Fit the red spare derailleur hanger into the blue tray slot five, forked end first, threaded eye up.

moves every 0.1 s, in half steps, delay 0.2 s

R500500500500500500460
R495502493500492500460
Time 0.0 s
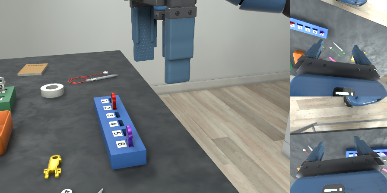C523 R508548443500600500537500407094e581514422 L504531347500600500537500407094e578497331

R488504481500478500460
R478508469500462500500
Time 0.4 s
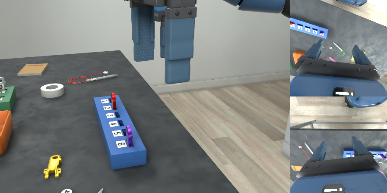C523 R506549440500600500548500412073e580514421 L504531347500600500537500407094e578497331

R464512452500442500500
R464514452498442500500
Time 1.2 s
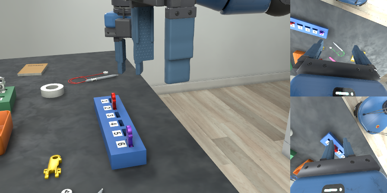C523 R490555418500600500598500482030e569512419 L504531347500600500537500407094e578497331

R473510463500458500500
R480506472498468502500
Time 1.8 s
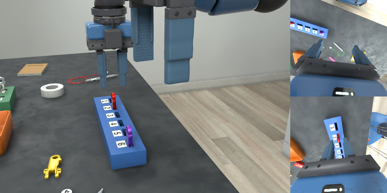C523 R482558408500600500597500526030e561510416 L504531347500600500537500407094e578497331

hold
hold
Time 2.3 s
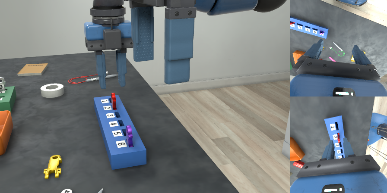C523 R481559407500600500596500526030e560509416 L504531347500600500537500407094e578497331

R500538500500500502486
R500528500
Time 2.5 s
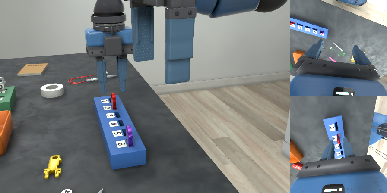C523 R482562407500600500597500526030e561509416 L504531347500600500537500407094e578497331

R500516500500500500500
R500508500
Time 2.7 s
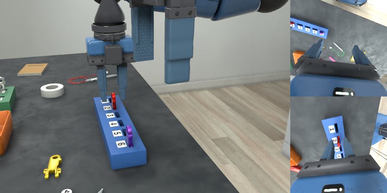C523 R481567407500600500597500526030e561510416 L504531347500600500537500407094e578497331

hold
hold
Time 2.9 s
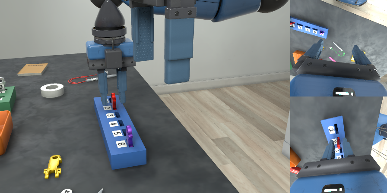C523 R481568407500600500597500526021e561510416 L504531347500600500537500407094e578497331

R502498500500500500483
hold
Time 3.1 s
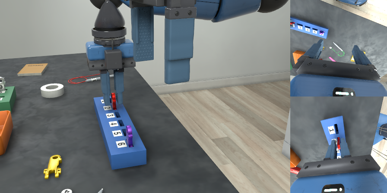C523 R481568407500600500597500526016e561510416 L504531347500600500537500407094e578497331

hold
hold
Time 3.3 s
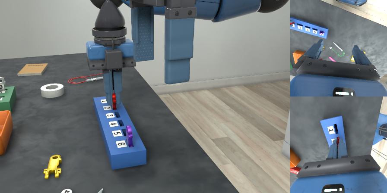C523 R482568407500600500597500526007e561510416 L504531347500600500537500407094e578497331

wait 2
R500488500
R500474500
R500464500
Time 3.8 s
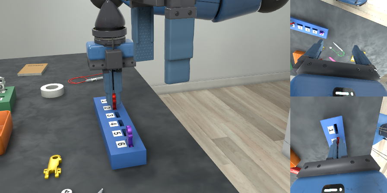C523 R482568407500600500597500526007e561510416 L504531347500600500537500407094e578497331

R501458496
R509464473
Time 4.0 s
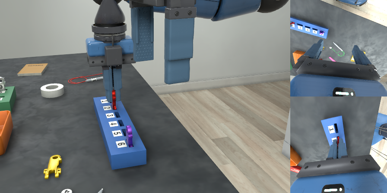C523 R481565407500600500597500526007e561510416 L504531347500600500537500407094e578497331

R516474448
R520486423
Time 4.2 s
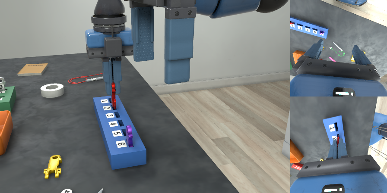C523 R482561407500600500597500526007e561510416 L504531347500600500537500407094e578497331

R525496408
R525500412
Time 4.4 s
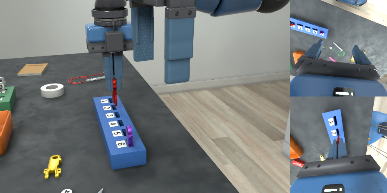C523 R483558402500600500597500526007e561510414 L504531347500600500537500407094e578497331

R521504425
R514510448
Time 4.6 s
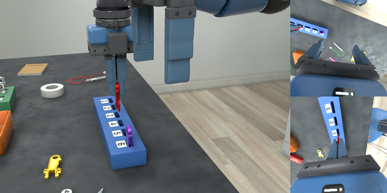C523 R486557391500600501597500526007e562510412 L504531347500600500537500407094e578497331

R507514473
R503510490
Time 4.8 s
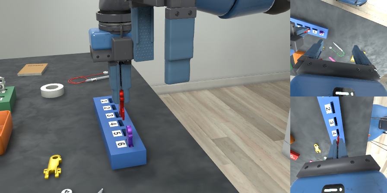C523 R488558383500600501597500526007e563510409 L504531347500600500537500407094e578497331

hold
hold
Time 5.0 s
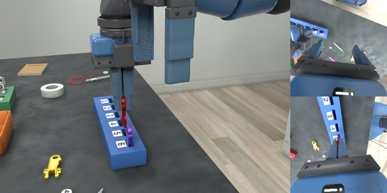C523 R489559379500600500597500526007e563510408 L504531347500600500537500407094e578497331

hold
hold
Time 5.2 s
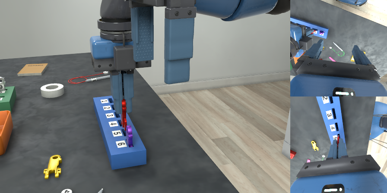C523 R489560379500600500597500526007e563510408 L504531347500600500537500407094e578497331

R500508500
R500516502500498500500
R502514502
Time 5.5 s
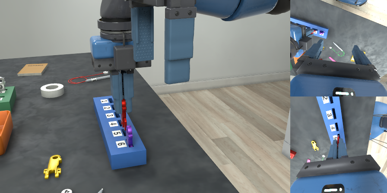C523 R489560379500600500597500526007e563510408 L504531347500600500537500407094e578497331

R504508501
R502508502
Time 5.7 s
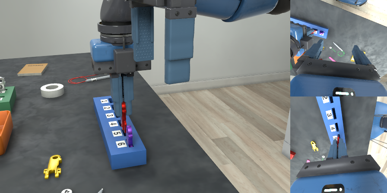C523 R489562379500600500596500526007e563510408 L504531347500600500537500407094e578497331

R500510500
R501508496
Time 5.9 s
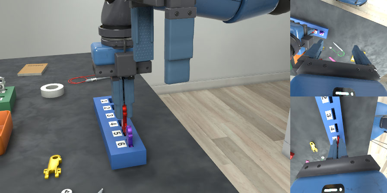C523 R489563379500600500596500527007e563510409 L504531347500600500537500407094e578497331

R501506494
R500510498
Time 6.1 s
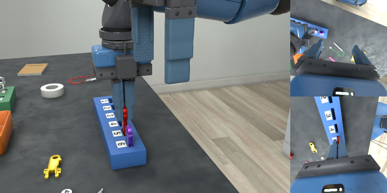C523 R489564379500600500596500527007e563510409 L504531347500600500537500407094e578497331

R500512500
R500514500
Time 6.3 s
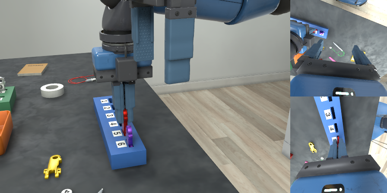C523 R489565378500600500596500527007e563510408 L504531347500600500537500407094e578497331

R500514502
R500508502
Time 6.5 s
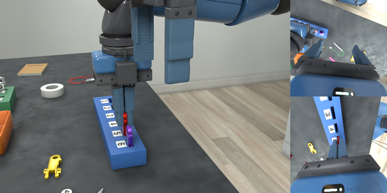C523 R489566378500600500596500527007e563510408 L504531347500600500537500407094e578497331

R500502500
hold
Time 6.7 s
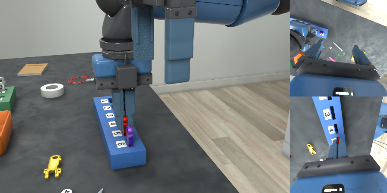C523 R489568379500600500596500527007e563510408 L504531347500600500537500407094e578497331

hold
R500502500500500500523
hold
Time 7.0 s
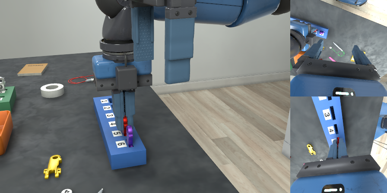C523 R489568379500600500596500527007e563510409 L504531347500600500537500407094e578497331

hold
hold
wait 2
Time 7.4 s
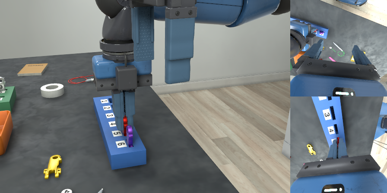C523 R489568379500600500596500527007e563510409 L504531347500600500537500407094e578497331

hold
hold
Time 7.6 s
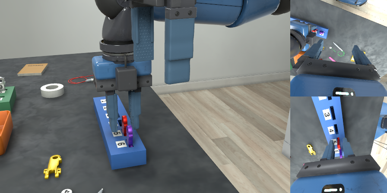C523 R489569379500600500596500527030e563510409 L504531347500600500537500407094e578497331

R502488500
R500468500
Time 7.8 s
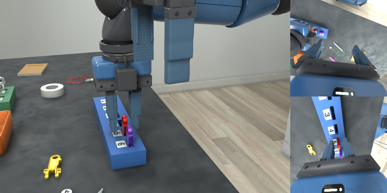C523 R489569379500600500596500527030e563510409 L504531347500600500537500407094e578497331

R500444500
R500422500
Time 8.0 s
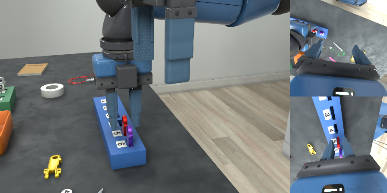C523 R489567379500600500596500527030e563510409 L504531347500600500537500407094e578497331

R500416500
R500420500
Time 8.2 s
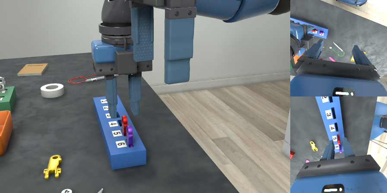C523 R489559379500600500596500527030e563510408 L504531347500600500537500407094e578497331

R500442500
R500474500
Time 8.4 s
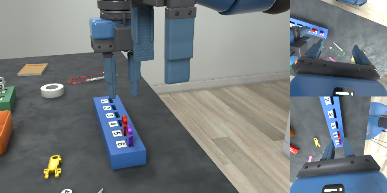C523 R489550379500600500596500527030e562509408 L504531347500600500537500407094e578497331

hold
hold
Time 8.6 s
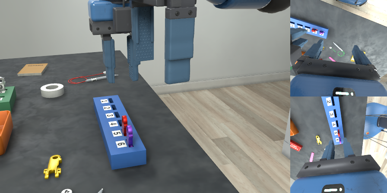C523 R489544379500600500596500527030e561509407 L504531347500600500537500407094e578497331

hold
hold
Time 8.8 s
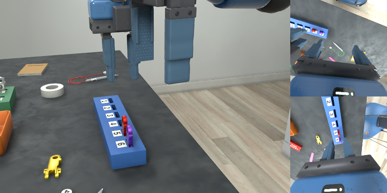C523 R489545379500600500596500527030e560509407 L504531347500600500537500407094e578497331

hold
hold
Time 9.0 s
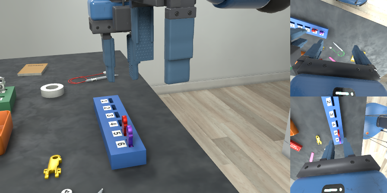C523 R489545379500600500596500527030e560509407 L504531347500600500537500407094e578497331

hold
hold
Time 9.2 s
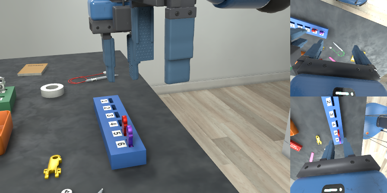C523 R489545379500600500596500527030e560509407 L504531347500600500537500407094e578497331

hold
hold
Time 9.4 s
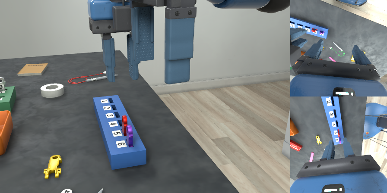C523 R489545379500600500596500527030e560509407 L504531347500600500537500407094e578497331

done
